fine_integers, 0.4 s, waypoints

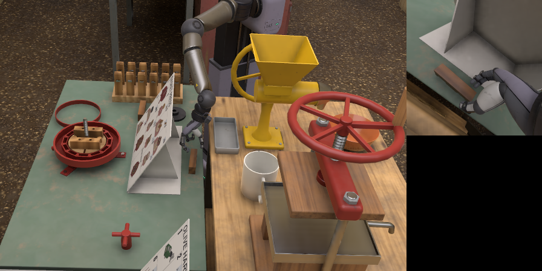R 402 -561 55, 39 14 -91, -50 -80 -34, 44, tips 12 11 104, 20 67 105, 5 67 105, -8 34 55. Base. Camera 1619 -1371 1225, -65 46 -60, 53 85 6
40205,-56056,5536,-27145,8529,-4980,4354,1232,1106,10435,1965,6711,10510,516,6728,10495,-825,3396,5519,0,0,0

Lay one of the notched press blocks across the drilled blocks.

40040,-56233,5533,-27153,8525,-5003,4351,1243,1053,10434,1961,6723,10512,514,6733,10491,-823,3370,5456,17,-7,-3
